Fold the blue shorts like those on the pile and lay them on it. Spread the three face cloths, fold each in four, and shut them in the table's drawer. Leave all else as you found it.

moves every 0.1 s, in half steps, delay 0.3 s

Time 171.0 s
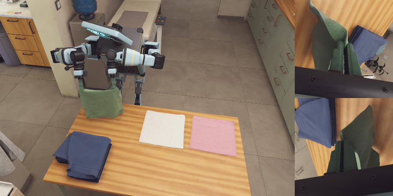C544 R394736513504588453493547588002e339717586 L447736517504588453507453412004e518706553

hold
hold
hold
hold
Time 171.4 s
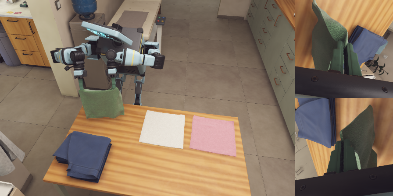C544 R394736513504588453493547588002e339717586 L447736517504588453507453412004e518706553

hold
hold
hold
hold
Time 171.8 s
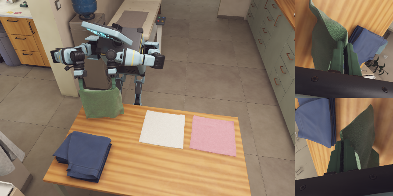C544 R394736513504588453493547588002e339717586 L447736517504588453507453412004e518706553

hold
hold
hold
hold
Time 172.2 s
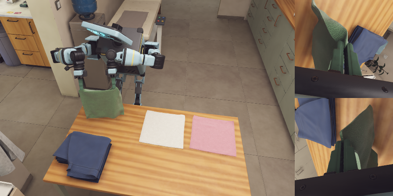C544 R394736513504588453493547588002e339717586 L447736517504588453507453412004e518706553

hold
hold
hold
hold
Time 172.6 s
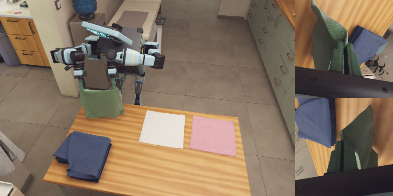C544 R394736513504588453493547588002e339717586 L447736517504588453507453412004e518706553

hold
R504496493498502499500 L507496490498500499500
R510490485496504500500 L515490479496502500500
R520484474491506500500 L523484465493504501500
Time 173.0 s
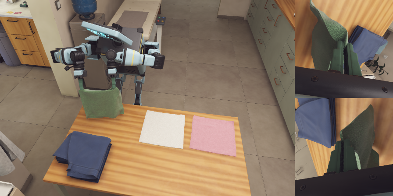C544 R394736513504588453493547588002e339717586 L447736517504588453507453412004e518706553

R524482467488506501500 L527480456488506501500
R523482465488508501500 L529482452488506501500
R523484465489508499500 L528482449488506501500
R519486463489508499500 L525486448488508498500
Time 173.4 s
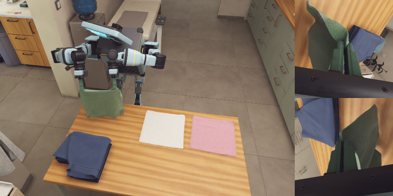C544 R395734510503587451494549587002e342716584 L449735514503587451506451413004e521706553

R518488462488508501500 L522488448488508498500
R518490462488508501500 L522490448488506501500
R515492463488508501500 L520492447488506501500
R511494461488508501500 L518494448487506500500
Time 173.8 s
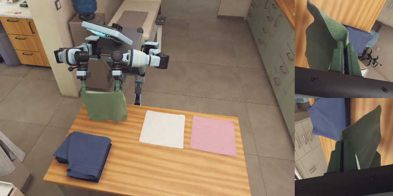C544 R401731503501583444499556583002e348714581 L455731503500583444502444417004e526707554

R509496462487508500500 L516496447487506500500
R509500462487508500500 L514498447488508501500
R509502462488508501500 L512500446488508501500
R508502459488508501500 L513502444487506500500
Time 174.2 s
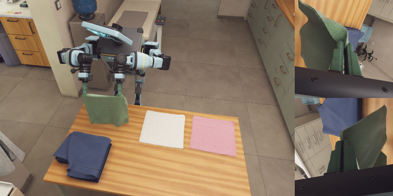C544 R405729494497578438503562578002e355713578 L459729492497578437497437422004e529709553

R506504458487508503500 L511504443487506500500
R503506459487508503500 L509504444488508501500
R502508461490508502500 L506506445487506503500
R500508466490508502500 L503506454490504502500
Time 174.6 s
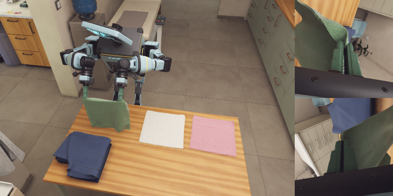C544 R407729484493571430508570571002e361714576 L462729478492571430493430429004e530712553

R499506475492506503500 L504506466491504500500
R497504487 L502500483
L503500495
hold
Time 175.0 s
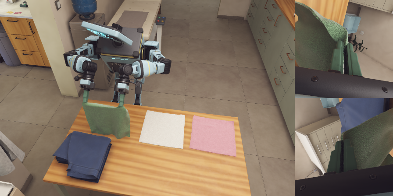C544 R408730476488566425510575565002e367715573 L463730467488566426490425435004e529715551

hold
hold
hold
hold
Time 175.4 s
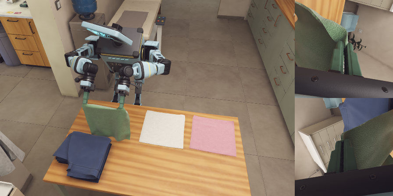C544 R408730474487564424510577563002e368716573 L463730465487564424489423437004e529716551

hold
hold
hold
hold
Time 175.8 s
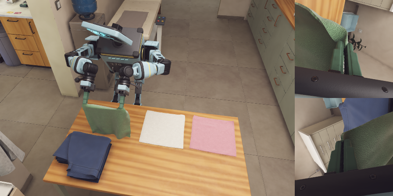C544 R408730474487564424510577563002e368716573 L463731465487564424489423437004e529716551

hold
hold
hold
hold
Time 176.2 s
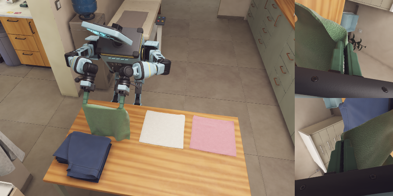C544 R408730474487564424510577563002e368716573 L463731465487564424489423437004e529716551

R496512503 L502510501
R498524504 L501524503
R497538505 L502538505
R498548508 L503546508e516516499
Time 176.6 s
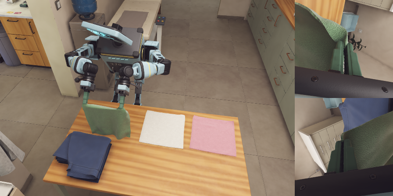C544 R408730474487564424510577563002e368716573 L463731465487564424489423437004e529716551

R500552513 L503550513e520518501
R500550518 L504550518e523518503
R501550523 L506550523
R501546528 L505546525
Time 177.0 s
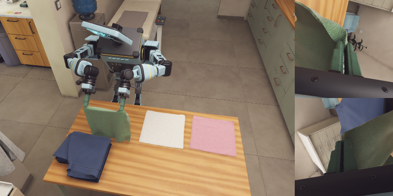C544 R409738475487564424510577563002e365719573 L464738466487564424489423437004e532719551

R501548530 L506546528
R500546531 L505544530
R501544532503502499500 L506544532503500499500
R500544534504502500500 L506544532
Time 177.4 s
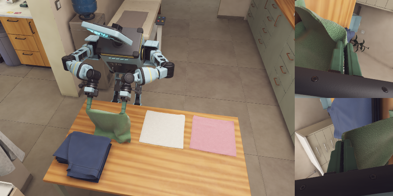C544 R410747479487564424510577563002e360724573 L464747470487564424489423437004e537723551

R500542534504502500500 L506542532504498500500
R501542537507502499500 L507542535505498498500
R500542538 L508540538505498498500
R502540539504500500500e480508508 L507540539
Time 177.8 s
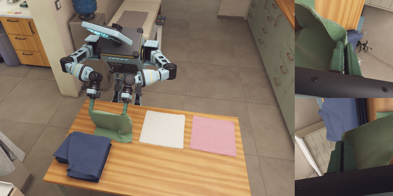C544 R411757487488565425511576564002e356728574 L465758477487565425489424436004e541727552

R501540541506500501500 L507540539505500498500e517510506
R501538541507502499500 L507538539505500498500e517508506
R503538542507502499500 L506536541504498500500e511506506
R502540544 L506538541505498498500
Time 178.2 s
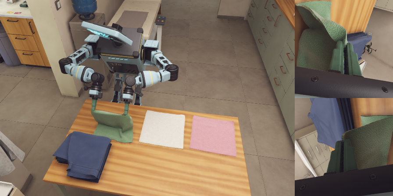C544 R411765493488567427511574566002e353731575 L466765484487568427489426433004e545731553

R500534543504500500500 L506534541505500498500
R500544543509500500500 L507542542507500499500
R503536542507502499500 L506536541507498499500
R502538544509502500500 L506536541508498497500
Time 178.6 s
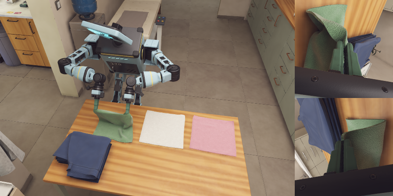C544 R413773503488570430512571569002e350733576 L468773494488570430489429431004e548732555

R500536543509502500500 L505536543508500497500
R502534544507502499500 L505536543508500497500
R501534546507500499500 L507534544508498497500
R501534546510500498500 L506534546508498497500
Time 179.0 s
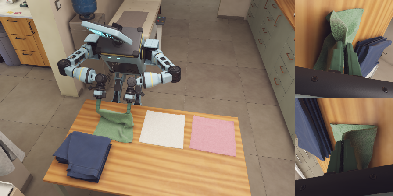C544 R414781511489573433512568572002e348737577 L469781502488573433488432428004e550736556

R501532546510502498500 L504534545507500499500
R501532546509502500500 L507532544507500499500e504504502
R501528546507500499500 L506530546508498497500e503502499
R500526547507500499500 L505526547508498497500
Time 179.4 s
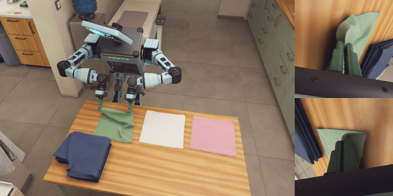C544 R415789522490577437513563576002e346740578 L469789513489577438487437424004e551739556

R500524547 L502524548507500499500
R502526548506500501500 L504524549
R502522548 L506522550504498497500
R501520550504502500500 L504520549504498497500
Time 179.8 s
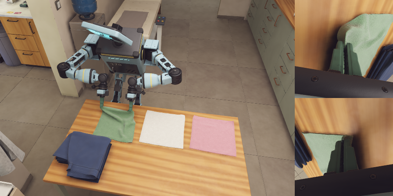C544 R415795531491580441514560579002e345744579 L470795521490580441487440421004e552741557

R499516540 L502516539
R499510529 L503510529503500499500
R499504515502500501500 L502506517
hold
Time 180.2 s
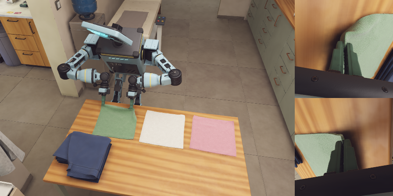C544 R416800541491582443514557581002e344748579 L471800532490582443486442419004e552744557

hold
R500500500
L502498501
R500496500502500501500 L500486500503498499500
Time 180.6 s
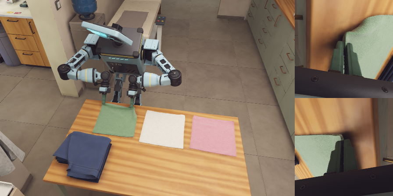C544 R416801546491583444514556581002e344749579 L471802537490582444486443419004e552745557

R498492499504500500510 L500476500504500500510
R498492499504500500507 L502476501504500500506
R499492502504500500519e498488499 L501484503504500497514
R501494503e501488498 L499490502503500499500
R501496503503500499522 L501494503503500499525
